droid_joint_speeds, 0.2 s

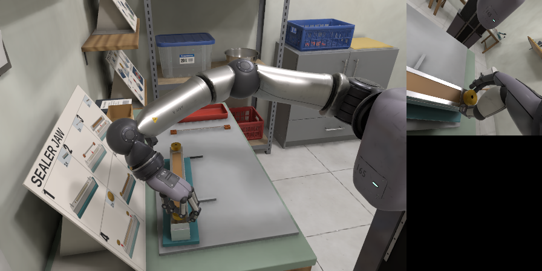R joints 104 17 60 56 148 96 61, 508 -47 86, 0 -1 -100, -87 50 0, 37, tips 13 15 104, 20 65 105, 6 64 105, -9 34 55. Torso joints 706. Base. Camera 525 413 544, -13 -85 -51, -99 16 -1

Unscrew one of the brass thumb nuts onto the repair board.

[0.21, 0.88, 0.09, 1.25, -0.24, -1.61, 2.03, 0.54, 0.000, 0.000, 0.000, 0.000, 0.000, 0.000, 0.000, 0.000, 0.000, 0.000, 0.000, 0.000, 0.005, 0.000, 0.000, 0.00]
